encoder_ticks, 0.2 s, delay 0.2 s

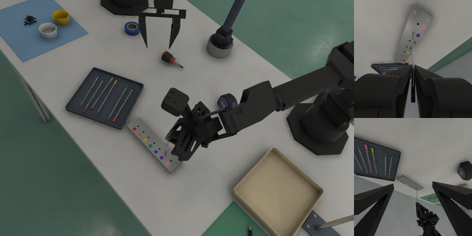R joints 63 2 106 -17 40 28, 307 -72 170, 41 40 -82, -70 71 -1, 66. L joints 28 24 82 31 52 -62, 506 143 126, 17 -54 -82, 97 26 3, 4. Camera 785 295 713, -48 -25 -84, -63 77 14
2763,2068,3250,1858,2503,2362,66,2364,2323,2982,2398,2640,1337,4

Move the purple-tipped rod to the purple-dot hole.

2763,2068,3250,1858,2503,2362,66,2320,2481,2718,2459,2978,1003,0
